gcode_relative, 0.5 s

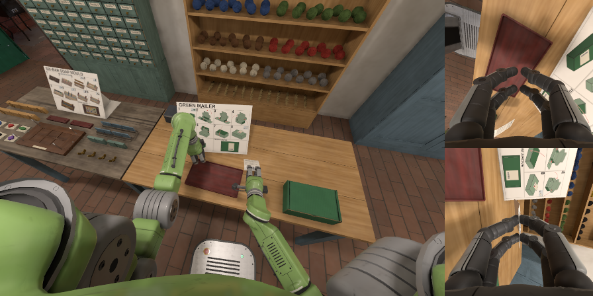R 465 -91 176, 90 1 -44, 44 0 90, 0, tips 18 -4 146, 18 6 146, -18 6 145, -18 -4 145. L 507 167 166, 0 -14 -99, 96 27 -4, 4, tips 18 10 147, 18 -10 146, -18 -10 147, -18 10 147. Base. Camera 103 8 868, 56 7 -82, 12 -99 0

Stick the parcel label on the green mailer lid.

T1 G91 G1 X0.1 Y-0.6 Z-0.1
T2 G91 G1 X-0.1 Y-0.4 Z0.1 A0.0 B0.0 C0.0 S3.8
M100 (base) -42.0 -134.4 -2.8
